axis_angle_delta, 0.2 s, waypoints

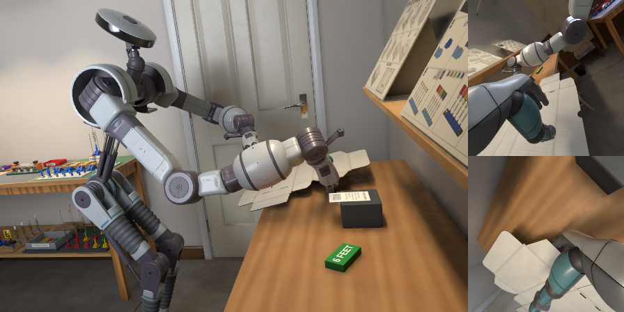R 854 -114 89, -11 98 -17, 30 -13 -95, 119, tips 21 -14 152, 30 130 153, 6 130 155. L 566 74 58, 26 -24 -93, -29 90 -32, 51, tips 21 -22 153, 29 -94 155, 6 -93 154. Base. Camera 872 -1488 495, -24 94 -23, 97 22 -13

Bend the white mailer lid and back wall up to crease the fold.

right position: 0.1 -0.1 -0.1; thumb: 0.0 0.0 0.0; index: 0.0 0.3 -0.1; middle: 0.0 0.1 0.0
left position: 4.0 1.2 -0.1; rotation: 0.92 0.36 0.18 8.2; gripper: 5.0; thumb: 0.0 -0.1 0.0; index: 0.0 0.0 0.0; middle: 0.0 0.0 0.0
base: 0.0 0.0 0.0
